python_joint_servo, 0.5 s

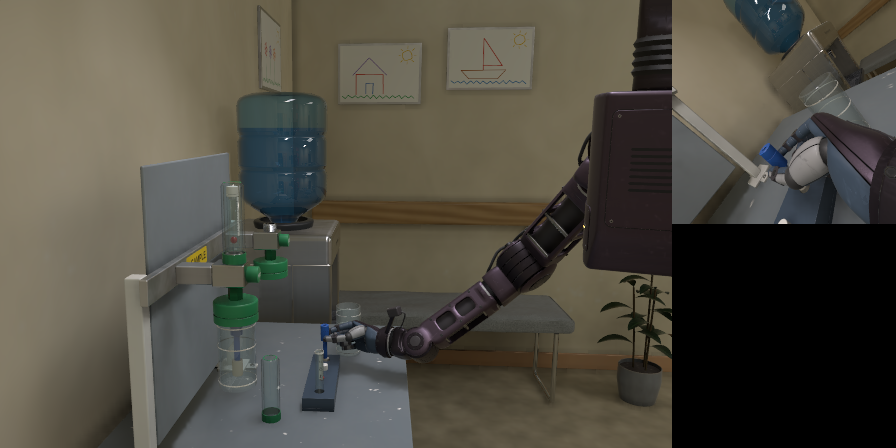R joints 33 29 -70 50 98 41 55, 621 -207 80, 81 57 -10, 58 -82 0, 8, tips 12 24 105, 13 53 106, 5 37 62, -8 34 55, -18 32 50. Torso joints 742. Base. Camera 101 848 519, 42 -89 -16, -90 -43 0
arm.servo_j([0.578, 0.503, -1.219, 0.877, 1.708, 0.721, 0.952])
arm.gripper.move(0.008)
arm.move_thumb(0.012, 0.024, 0.105)
arm.move_index(0.013, 0.053, 0.106)
arm.move_middle(0.005, 0.037, 0.062)
arm.move_ring(-0.008, 0.034, 0.055)
arm.move_little(-0.018, 0.032, 0.050)
torso.move(0.742)
base.move(0.000, 0.000, 0.000)

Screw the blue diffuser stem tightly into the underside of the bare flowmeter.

arm.servo_j([0.567, 0.535, -1.185, 0.963, 1.763, 0.706, 0.864])
arm.gripper.move(0.000)
arm.move_thumb(0.013, 0.037, 0.101)
arm.move_index(0.014, 0.041, 0.102)
arm.move_middle(0.005, 0.037, 0.059)
arm.move_ring(-0.008, 0.034, 0.053)
arm.move_little(-0.017, 0.033, 0.048)
